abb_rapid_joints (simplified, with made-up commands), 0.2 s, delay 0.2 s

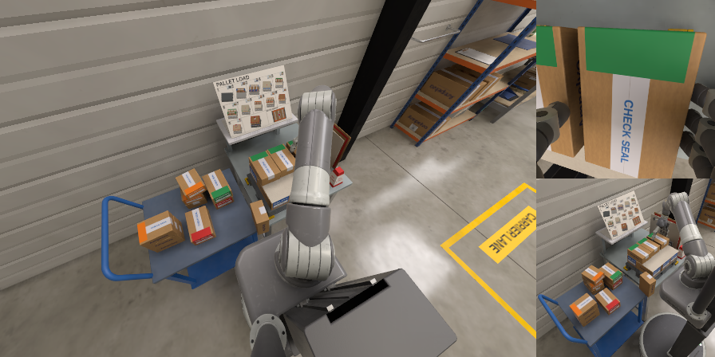R joints 31 61 -16 64 4 84 10, 599 -367 236, -2 29 -96, 4 -96 -29, 125, tips 0 -74 176, 30 74 178, 0 74 178, -30 74 178. Torso joints 844. Base. Camera 5 126 1002, 51 -24 -82, -42 -91 0
MoveAbsJ [30.8,61.1,-16.1,64.0,3.7,83.6,10.4], v10, fine, tool0;
g_MoveTo 124.7;
Set_thumb [0.0,-74.2,175.6];
Set_index [30.3,74.1,177.9];
Set_middle [0.0,73.8,177.7];
Set_ring [-30.3,73.7,177.9];
Set_torso [844.0];
Set_base [0.0,0.0,0.0];

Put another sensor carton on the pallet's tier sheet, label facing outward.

MoveAbsJ [29.7,59.8,-16.0,66.7,4.5,81.9,11.3], v60, fine, tool0;
g_MoveTo 123.2;
Set_thumb [0.0,-74.6,176.1];
Set_index [30.3,71.1,177.9];
Set_middle [0.0,72.2,177.9];
Set_ring [-30.3,71.7,178.0];
